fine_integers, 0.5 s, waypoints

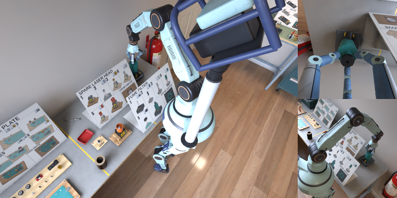R 436 -323 196, 0 0 -100, 74 68 0, 43, tips 0 -29 146, 26 15 146, -25 15 147. Base. Camera 72 664 1121, 13 -58 -80, -95 -29 6
43599,-32250,19595,12610,28745,19,4268,0,-2945,14644,2552,1452,14638,-2533,1456,14654,0,0,0

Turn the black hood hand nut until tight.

43597,-32277,19589,-3098,31221,-49,3343,0,-2445,14644,2152,1252,14638,-2133,1256,14654,-17,16,-9
